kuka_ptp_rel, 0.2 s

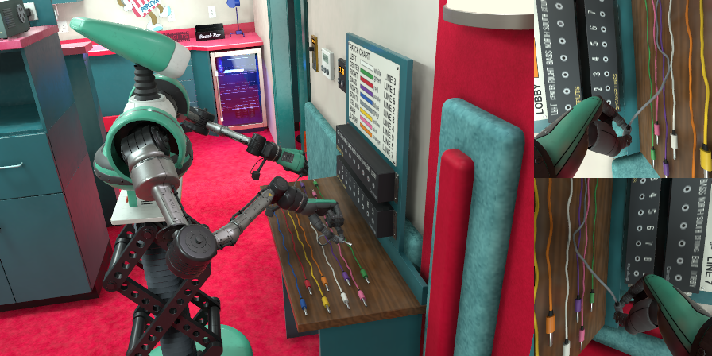R joints 25 53 -45 121 2 -67 8, 501 -242 927, 42 -58 -70, 80 60 -1, 1, tips 16 36 124, 16 59 126, 7 45 63, -10 43 56, -22 42 51. L joints 36 56 -60 123 1 -70 17, 490 220 923, 43 57 -70, -80 60 0, 2, tips 14 -35 124, 16 -58 126, 6 -45 63, -11 -43 56, -22 -42 51. Torso joints 318. Base. Camera 216 -1347 1638, 8 91 -41, 99 -13 -8

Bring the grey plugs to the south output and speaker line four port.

R: PTP_REL {A1 3.00, A2 0.70, A3 -0.10, A4 2.46, A5 6.41, A6 2.33, A7 -6.29}
R: GRIP(0.0)
R: SET_thumb({thumb_x -0.9, thumb_y -2.7, thumb_z 1.8})
R: SET_index({index_x -0.7, index_y 1.9, index_z 1.1})
L: PTP_REL {A1 2.00, A2 0.72, A3 -0.09, A4 2.77, A5 4.28, A6 3.70, A7 -5.77}
L: GRIP(0.0)
L: SET_thumb({thumb_x -0.2, thumb_y 0.9, thumb_z 0.0})
L: SET_index({index_x -0.6, index_y -0.8, index_z -0.1})
